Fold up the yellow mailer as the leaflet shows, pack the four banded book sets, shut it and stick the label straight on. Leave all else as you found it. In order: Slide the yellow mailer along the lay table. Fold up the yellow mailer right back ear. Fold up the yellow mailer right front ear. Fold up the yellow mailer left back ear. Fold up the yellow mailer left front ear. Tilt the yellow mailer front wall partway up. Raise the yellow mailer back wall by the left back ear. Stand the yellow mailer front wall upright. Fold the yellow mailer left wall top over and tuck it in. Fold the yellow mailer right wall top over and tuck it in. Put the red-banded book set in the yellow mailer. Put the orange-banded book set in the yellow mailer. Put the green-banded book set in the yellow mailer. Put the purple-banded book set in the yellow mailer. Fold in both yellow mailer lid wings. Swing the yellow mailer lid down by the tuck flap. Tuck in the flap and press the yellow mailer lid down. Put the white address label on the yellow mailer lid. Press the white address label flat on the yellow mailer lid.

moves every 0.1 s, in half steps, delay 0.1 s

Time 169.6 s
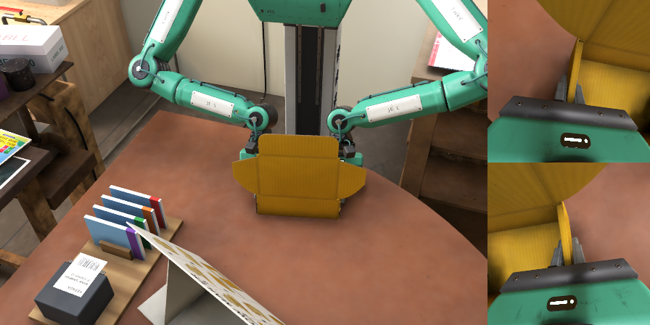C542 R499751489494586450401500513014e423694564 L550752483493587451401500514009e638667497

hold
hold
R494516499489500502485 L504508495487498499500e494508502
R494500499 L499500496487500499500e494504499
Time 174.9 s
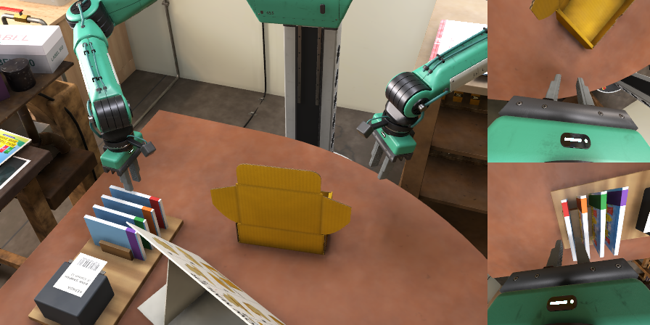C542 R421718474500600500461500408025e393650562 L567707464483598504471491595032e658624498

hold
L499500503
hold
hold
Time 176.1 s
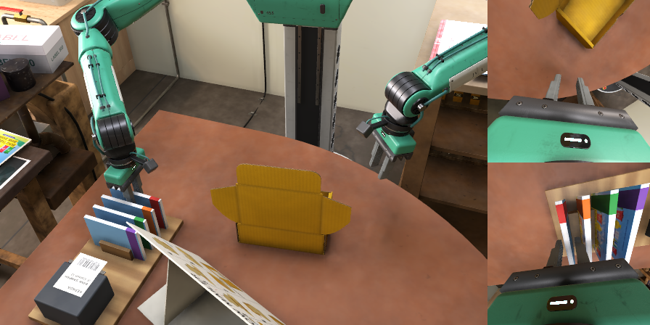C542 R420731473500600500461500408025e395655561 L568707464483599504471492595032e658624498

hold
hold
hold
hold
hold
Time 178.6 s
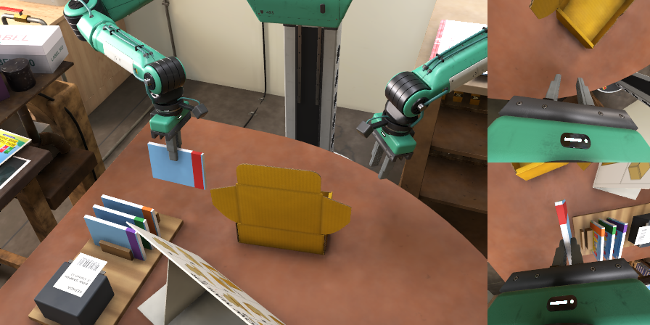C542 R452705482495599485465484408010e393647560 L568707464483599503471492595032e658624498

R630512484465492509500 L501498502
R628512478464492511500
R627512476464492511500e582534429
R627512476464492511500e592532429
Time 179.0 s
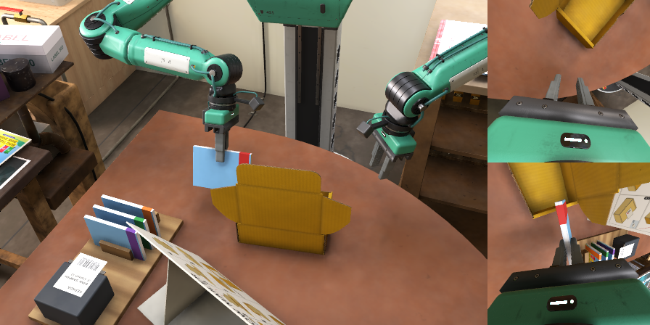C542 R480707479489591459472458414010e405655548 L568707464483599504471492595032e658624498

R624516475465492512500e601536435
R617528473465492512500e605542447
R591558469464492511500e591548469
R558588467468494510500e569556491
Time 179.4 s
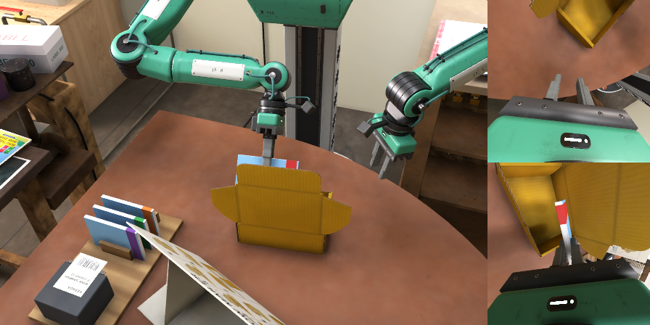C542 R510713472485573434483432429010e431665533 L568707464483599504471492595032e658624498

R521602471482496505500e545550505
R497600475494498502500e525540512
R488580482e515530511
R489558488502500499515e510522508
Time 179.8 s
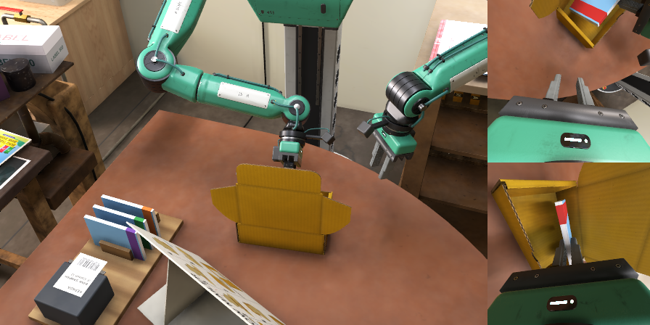C542 R515732466484564425487423437010e438673534 L568707464483599504471492595032e658624498

R491532494513500498500
R493514497525500495529
R496506501532500493500
R496510505532500493515
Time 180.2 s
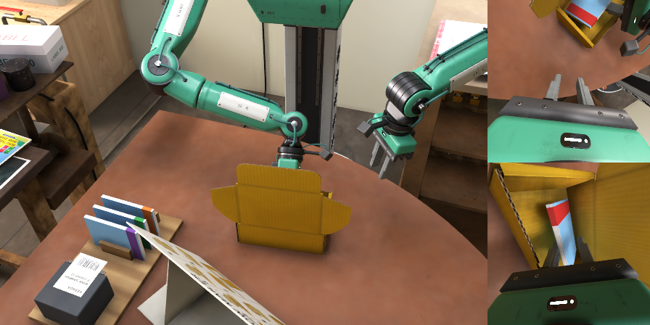C542 R514740464485571431486430430040e439675534 L568707464483599504471492595032e658624498

R497512507532500493500
R499514506532500493515
R498516501532500493500
R498522501533500495510
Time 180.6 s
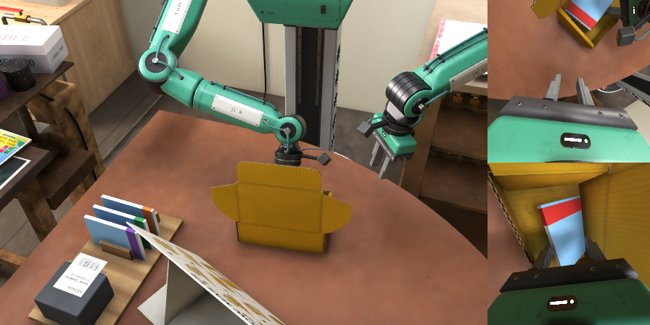C542 R514743465489586450482449416070e439673533 L568707464483599504471492595032e658624498

R498520501533500495500
R499520506533500492500
R502516513533502492500
R504506519530500494500e520496491
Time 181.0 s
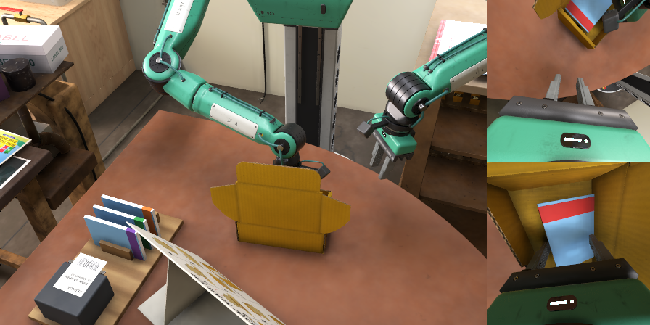C542 R514748465494596474480473406080e443673531 L568707464483599504471492595032e658624498

R502474518518500495500e502482489
R499434513506500498500
R495400513
R483384517500500500460
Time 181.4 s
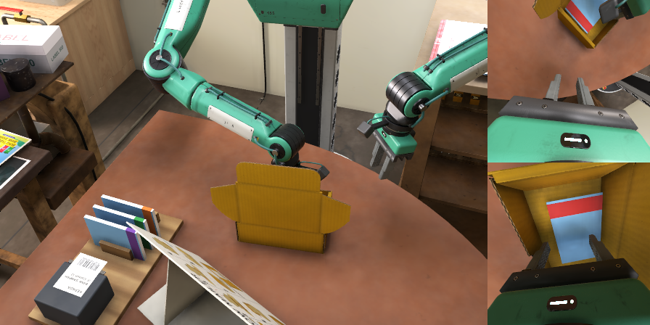C542 R515743468497599488479488403080e442669529 L568707464483599504471492595032e658624498

R444404521500500500460
R404436527500500500460
R378462528502504499470
R371476528504506499500e405474553
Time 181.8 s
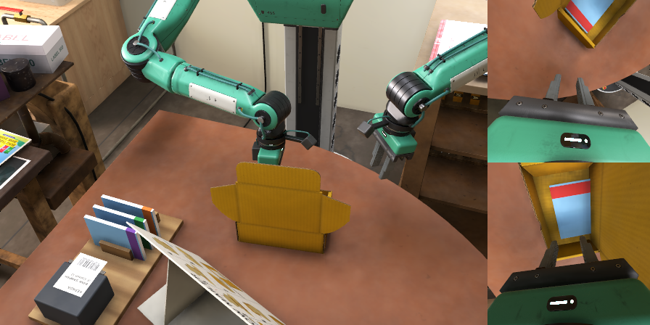C542 R504724472497599488480487403037e428661532 L568707464483599504471492595032e658624498

R371480528506508498500
R373480527506508498500
R371482521506508498500
R371482511504508499500
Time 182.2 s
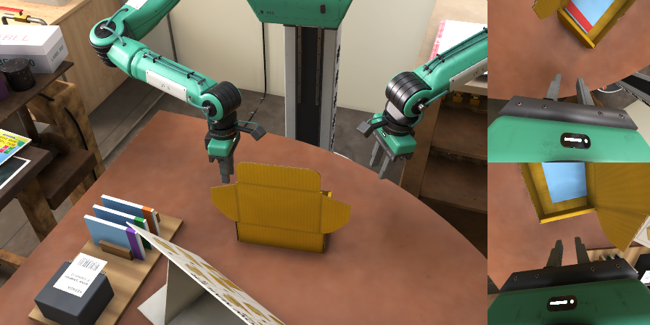C542 R473718478498600492474492404025e404655549 L568707464483599504471492595032e658624498

R372484491504508499500
R374484473506508498500e469472526
R376484461506508498500
R377484456504508499500
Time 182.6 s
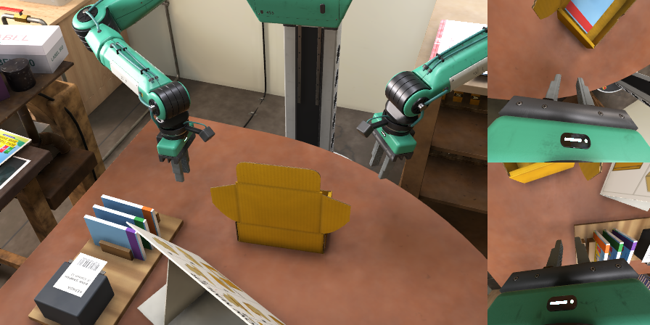C542 R449716476499600495469495405025e397651556 L568707464483599503471492595032e658624498

R376486457504508499500
R382492460504508499500
R417514472503506501500
R459532487
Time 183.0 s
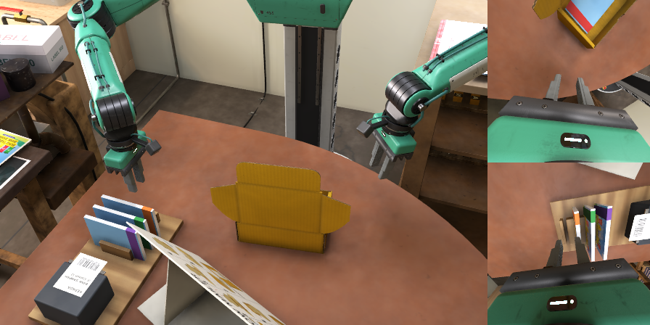C542 R422713466501600500463500407025e396647556 L568707464483599503471492595032e658624498

R485526496
R497508499
hold
hold
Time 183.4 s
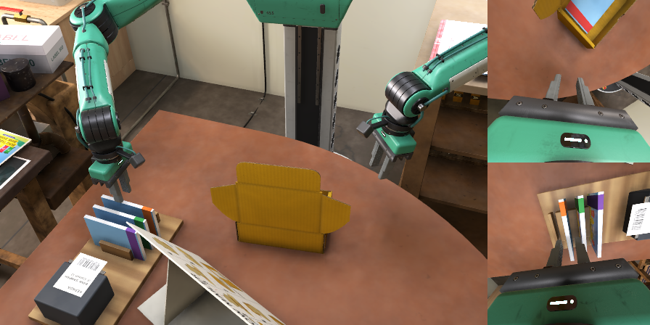C542 R416718464500600500462500408025e397649555 L568707464483599504471492595032e658624498

hold
hold
R501524502
R501548502
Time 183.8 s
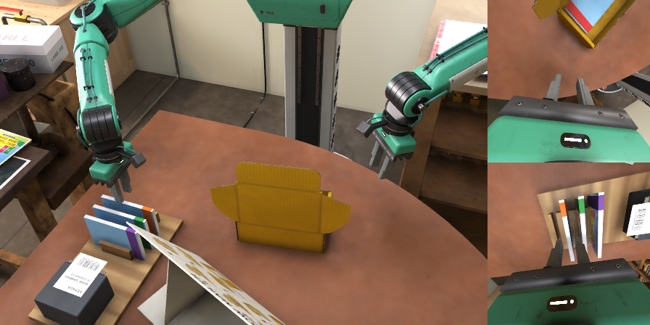C542 R417719464500600500462500408025e397649555 L568707464483599504471492595032e658624498

R502560503e516522489
R501554502500502500500
R502532503
R499510503498500501475
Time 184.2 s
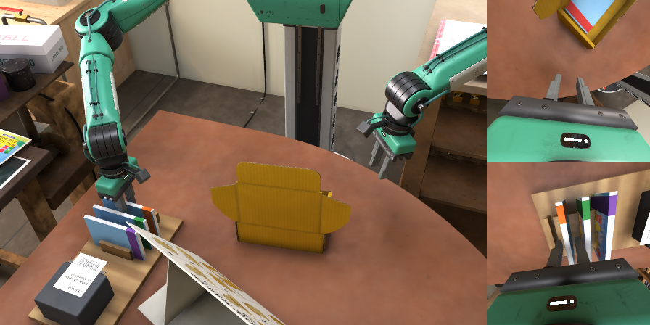C542 R417731464500600501461501408025e400654554 L568707464483599503471492595032e658624498

hold
R501498502500500500500
R501498502
R501492502
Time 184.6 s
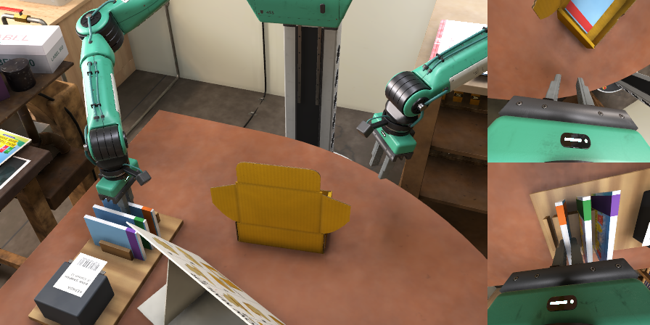C542 R417731464500600500461500408010e400654554 L568707464483599503471492595032e658624498

R501466502
R501434502
R499400503
R499384503
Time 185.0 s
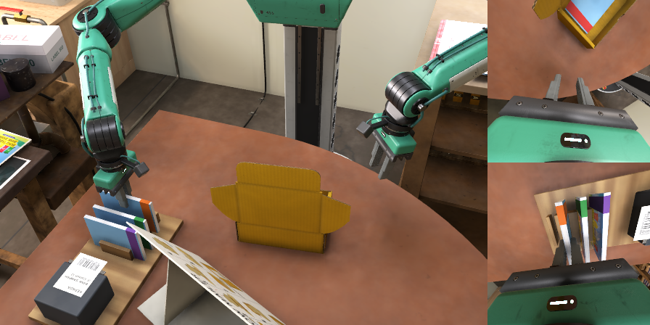C542 R417722464500600500461500408010e398652555 L568707464483599504471492595032e658624498

R501398502e489454495
R501426502
R499460503
hold
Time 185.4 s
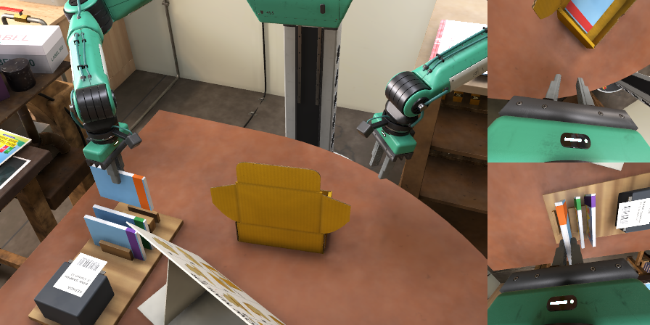C542 R417703464500600500461500408010e395643555 L568707464483599504471492595032e658624498

hold
hold
R530498518
R562500537
R591502554497500502500
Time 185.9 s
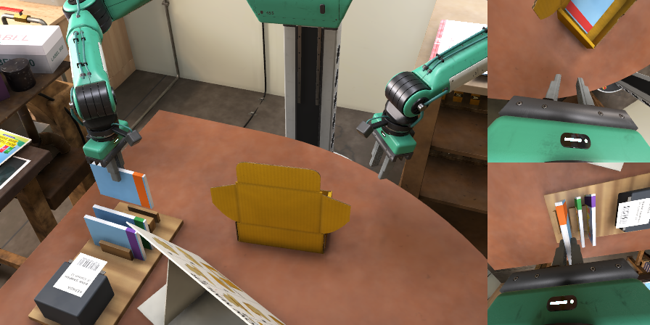C542 R419703465500600500461500408010e394642556 L568707464483599504471492595032e658624498

R607502564492498503500
R618504569480496506500
R621506563470494509500e494516516
R627508544465492509500e512522492
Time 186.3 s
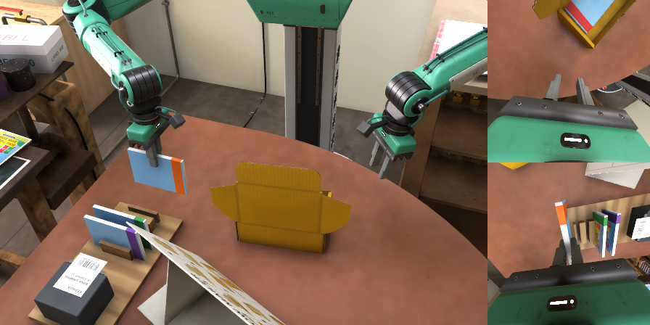C542 R441704478496600492463491408010e392645561 L568707464483599504471492595032e658624498

R631510521465492509500e531528464
R634512497465492509500e551532440
R633512481465492509500
R633512474464492511500
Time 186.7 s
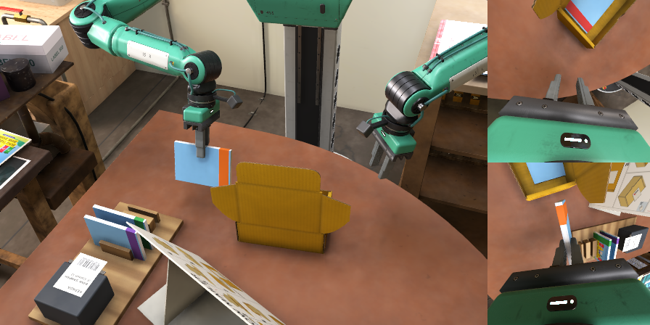C542 R469706483490593466470464412010e398651555 L568707464483599504471492595032e658624498

R631512475464492511500
R630514474464492511500
R624522473464492511500e608540438
R607548468464492511500e600544455
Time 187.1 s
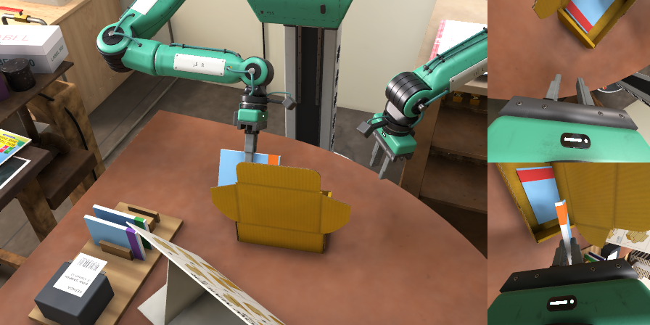C542 R497709477485580442478440423010e417660539 L568707464483599504471492595032e658624498

R579576463468494510500e588552476
R538594467482496505500e558550496
R505596472494498502500e530540508
R488582479e515530511
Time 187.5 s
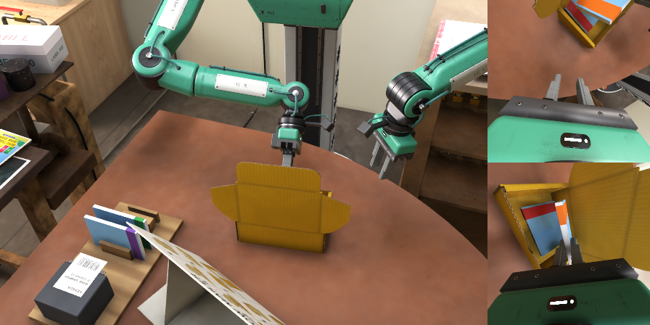C542 R516727468483564425485424437010e437672534 L568707464483599504471492595032e658624498

R487560485503500501515
R490534492513500498500
R494514499525500495530
R496506501532500493500
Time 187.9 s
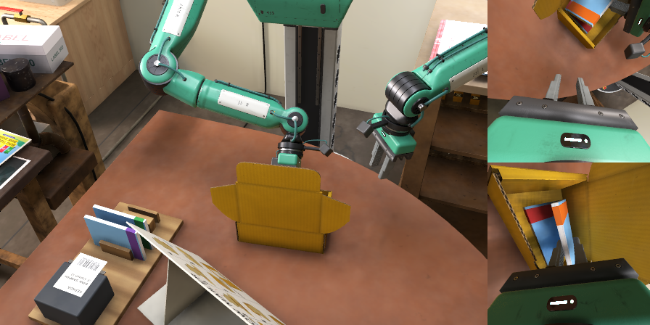C542 R514738465484567428485426434025e438675535 L568707464483599503471492595032e658624498

R498508504532500493515
R499512506532500493500
R499514506532500493515
R497516502532500493500
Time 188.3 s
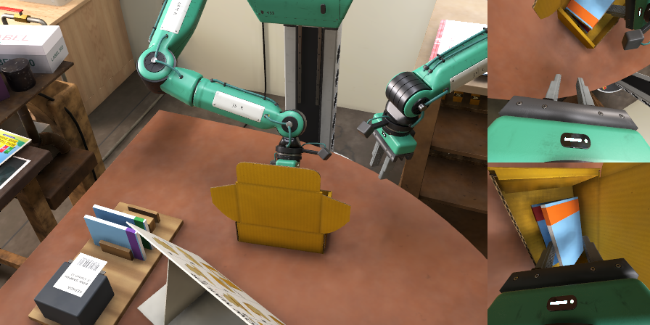C542 R514740466488583446482444419055e438673533 L568707464483599504471492595032e658624498

R497518499532500493510
R498520501533500492500
R500522507533500492500e521496488
R502516513533500492500
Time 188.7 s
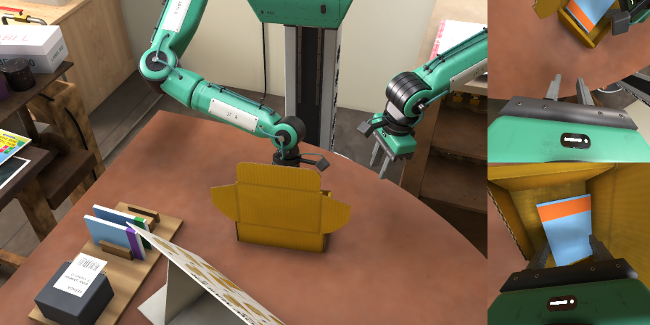C542 R514745465493594468479467408080e440672532 L568707464483599504471492595032e658624498

R504506519530500494500
R504474519519500496500
R499434516
R487400516
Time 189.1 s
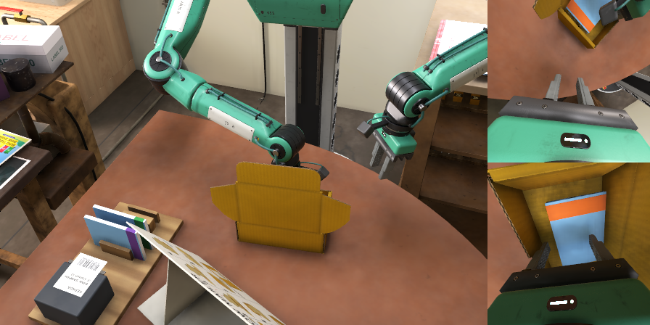C542 R515743469497599488478488403080e441669530 L568707464483599504471492595032e658624498

R468388520500500500460
R428414526500500500460e424456516
R390448527500502500460e402464538
R370470529502504499476
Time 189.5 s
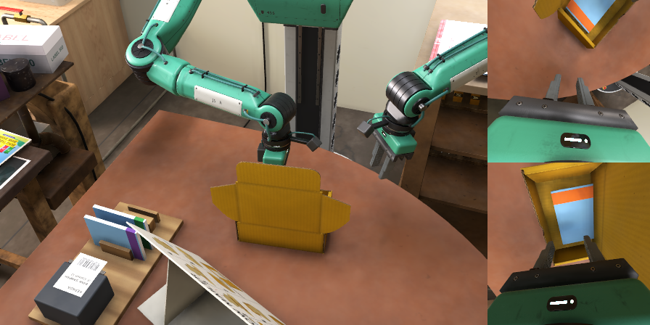C542 R508725472498599488479488403049e431662531 L568707464483599504471492595032e658624498

R365478530504506499500
R365480530504506499500
R367480526506508498500
R369480510506508498500
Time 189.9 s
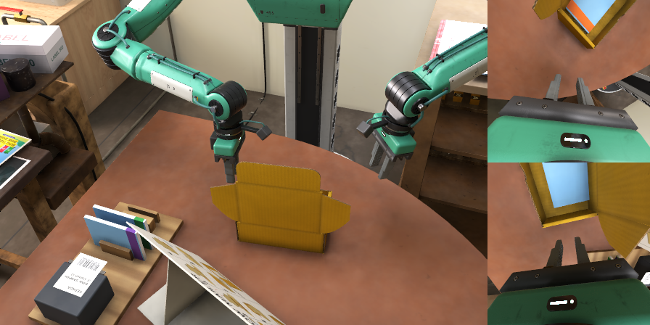C542 R479720478498599490475490404025e410657545 L568707464483599504471492595032e658624498

R368482491506508498500e450470544
R372484466504508499500
R378486446504508499500
R382486438504508499500
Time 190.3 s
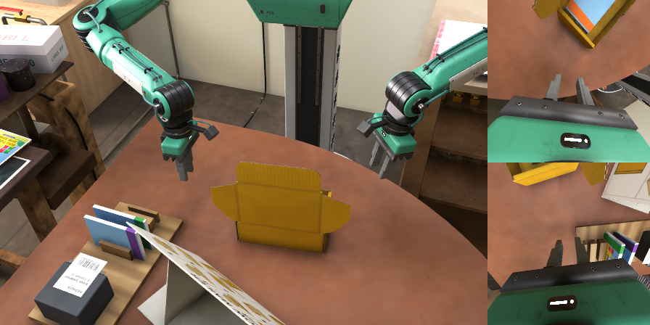C542 R448716475499600495469495405025e397651555 L568707464483599503471492595032e658624498

R383486435504508499500
R383488435504508499500
R389494441504508499500
R420514458
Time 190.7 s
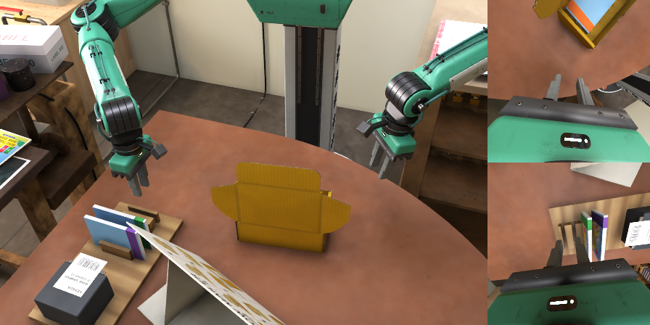C542 R425714462500600499464499407025e399648553 L568707464483599503471492595032e658624498

R459534480
R484528494e514506485
hold
R501498502
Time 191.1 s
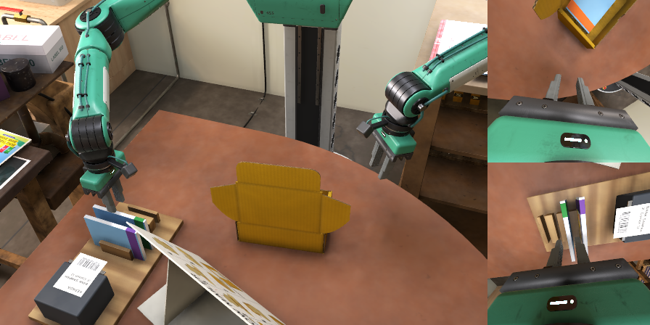C542 R413718456501600500462500408025e402649549 L568707464483599504471492595032e658624498

hold
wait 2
R501498502
hold
R501498502
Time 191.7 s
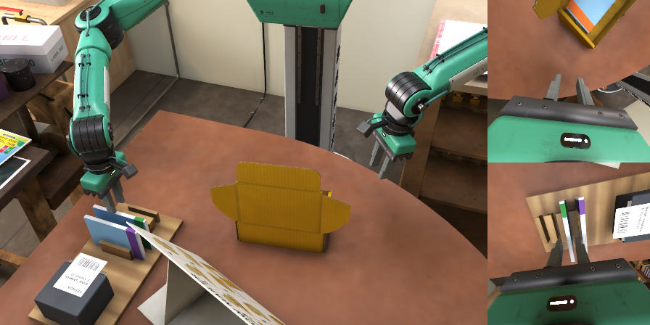C542 R414718456500600500462500408025e402649548 L568707464483599504471492595032e658624498

hold
R501498502
hold
R499510503
R498534504
R498552504
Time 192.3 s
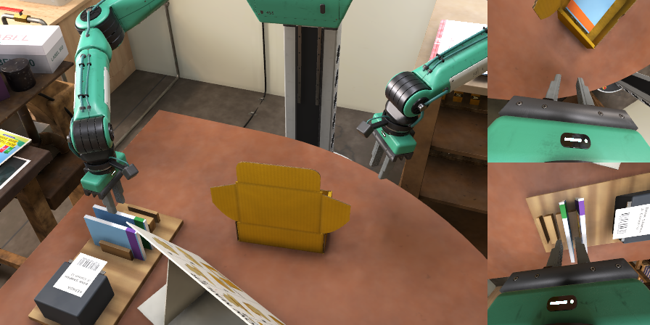C542 R414719456500600500462500408025e403649548 L568707464483599504471492595032e658624498

R499558503501502502500
R499544503
R499520503500500500500
R499502503499500498475
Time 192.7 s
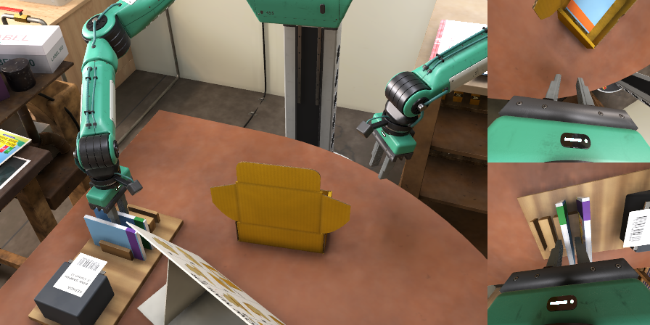C542 R414731456500600501461500408025e406654547 L568707464483599504471492595032e658624498

hold
hold
hold
R498480501
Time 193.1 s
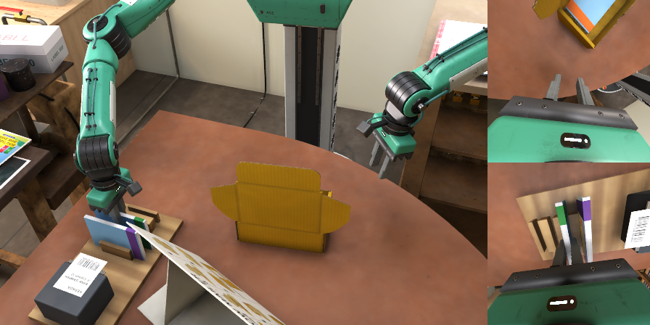C542 R413731456500600500461500408010e406655547 L568707464483599503471492595032e658624498

R499450503
R499416503
R499388503e482448498
R501388502
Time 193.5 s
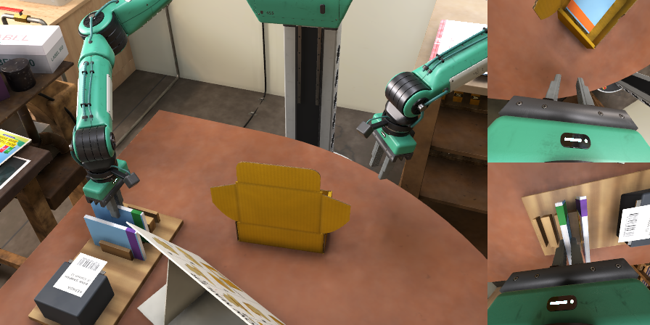C542 R413722456500600500461500408010e403651548 L568707464483599504471492595032e658624498

R501410502
R501444502
R499474503
hold
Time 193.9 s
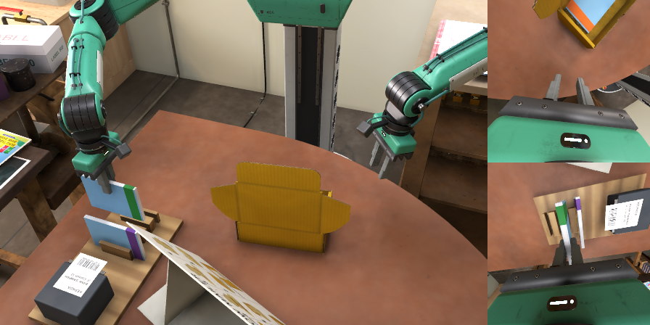C542 R413703456500600500461500408010e400642549 L568707464483599504471492595032e658624498

R499498503
hold
R514498513
R538500530
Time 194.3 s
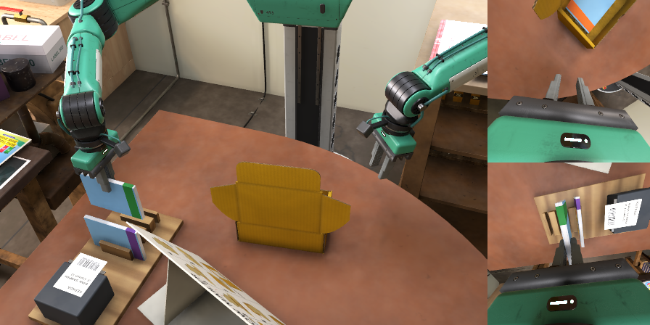C542 R414703456500600500461500408010e400642549 L568707464483599504471492595032e658624498

R564500551
R587502566498498501500e480510528
R598502576491498504500e476508536
R603502579480496506500e473510543
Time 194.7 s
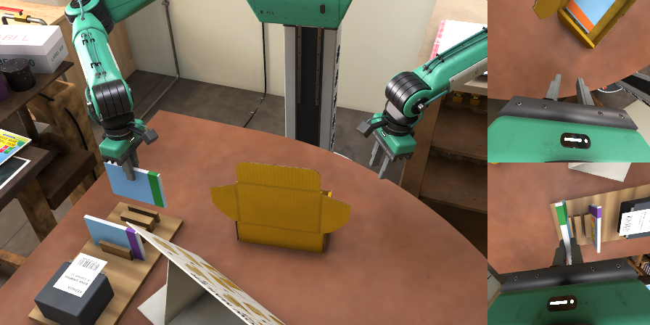C542 R428703467499600498462498408010e396644555 L568707464483599504471492595032e658624498

R605502576471494508500e478514539
R611506569468492510500
R616506551468492510500
R622508525470494509500
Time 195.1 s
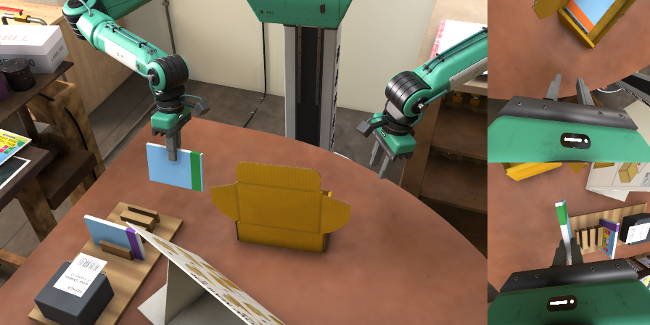C542 R451705482492597477467475409010e391646563 L568707464483599503471492595032e658624498

R625510501470494509500
R623512485468492510500
R623512478468492510500e575538429
R622512476467494508500e585534427
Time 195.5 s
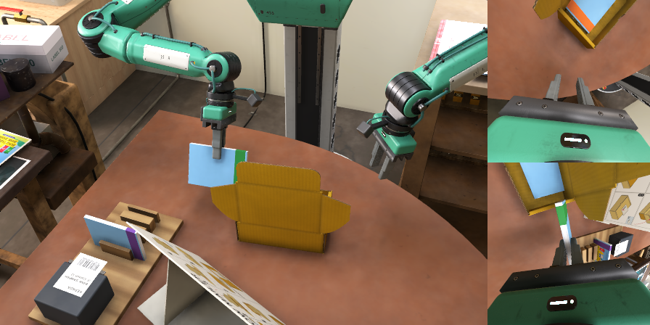C542 R478707481487588454474452416010e401655553 L568707464483599504471492595032e658624498

R621512475465494509500
R621514475466492511500
R610528470471492510500
R591554466474494508500
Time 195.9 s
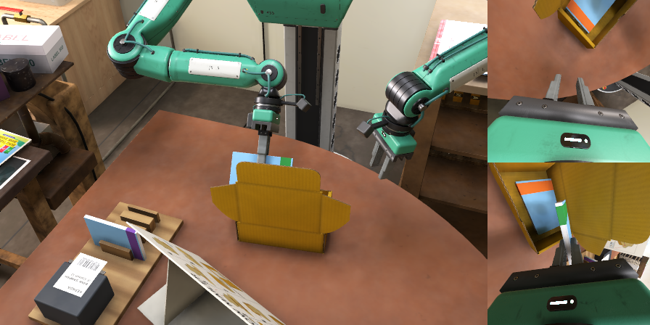C542 R505711475484573434482432429010e421663538 L568707464483599504471492595032e658624498

R557578466479496505500e570544486
R520590469489498502500e542536500
R495582475e520530508
R488566482e511524509
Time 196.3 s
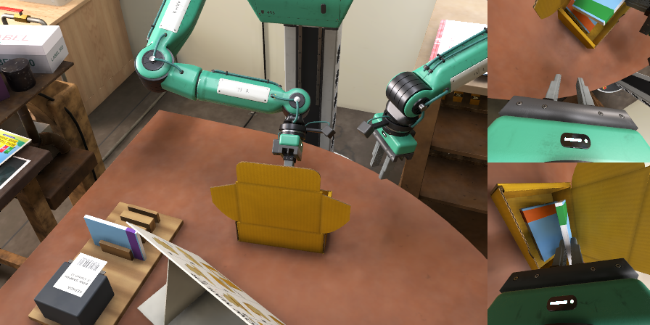C542 R515727468483564425486423438010e436672534 L568707464483599504471492595032e658624498

R490544490508500497515e505510504
R495520496519500496500
R497506499528500495525
R498506504532500493500
